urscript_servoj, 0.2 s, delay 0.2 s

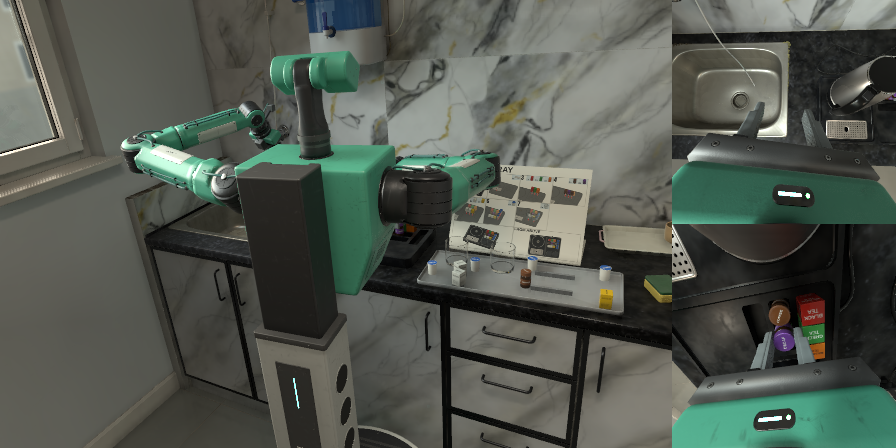R joints 81 11 -95 73 83 -81 -21, 649 11 73, 0 0 -100, 100 -10 0, 29. L joints 135 78 -122 117 81 -68 24, 581 432 345, 59 -1 -81, -22 -96 -15, 56. Torso joints 662. Base. Camera -943 -517 804, 83 40 -39, 40 -91 -10
servoj([1.4211, 0.1932, -1.6576, 1.2825, 1.4546, -1.4178, -0.3695]) # right
rq_move(188) # right
servoj([2.3496, 1.3567, -2.1237, 2.0337, 1.4159, -1.1882, 0.4257]) # left
rq_move(124) # left
set_torso([0.662])
set_base([0.000, 0.000, 0.0000])

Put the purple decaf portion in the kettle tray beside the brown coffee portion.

servoj([1.3953, 0.1843, -1.6653, 1.2642, 1.4352, -1.3968, -0.3746]) # right
rq_move(193) # right
set_base([0.000, 0.000, -0.0001])
